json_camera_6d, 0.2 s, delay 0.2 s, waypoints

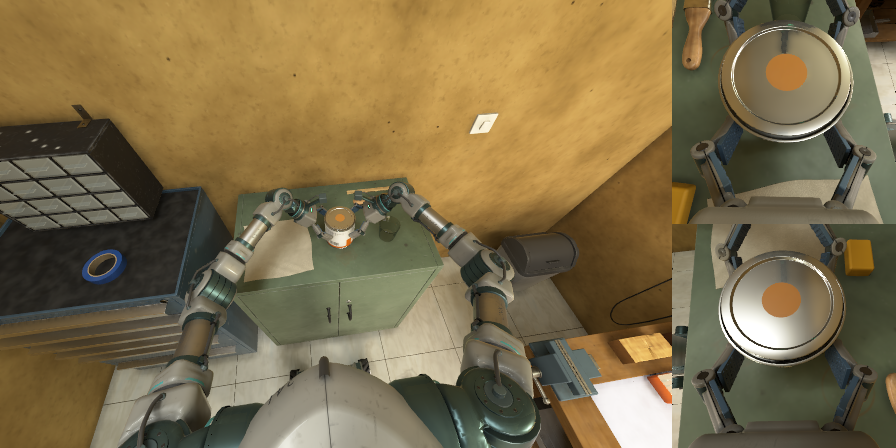R 50 1 915, -71 45 55, -6 -81 58, 90. L -22 8 917, 70 38 60, 6 81 -58, 90. Base. Head -8 54. Camera 991, 0 -58 -81
{"right": {"position": [0.050, 0.001, 0.915], "rotation": [-0.706, -0.377, -0.599, -0.060, -0.812, 0.581], "gripper": 0.090}, "left": {"position": [-0.022, 0.008, 0.917], "rotation": [0.713, -0.439, -0.547, 0.056, 0.813, -0.580], "gripper": 0.090}, "base": [0.000, 0.000, 0.000], "head": [-0.137, 0.942]}

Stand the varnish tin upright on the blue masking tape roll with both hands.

{"right": {"position": [0.041, 0.002, 0.913], "rotation": [-0.702, -0.375, -0.606, -0.066, -0.813, 0.579], "gripper": 0.088}, "left": {"position": [-0.018, 0.008, 0.916], "rotation": [0.708, -0.439, -0.554, 0.052, 0.814, -0.578], "gripper": 0.088}, "base": [0.000, 0.000, 0.000], "head": [-0.135, 0.942]}
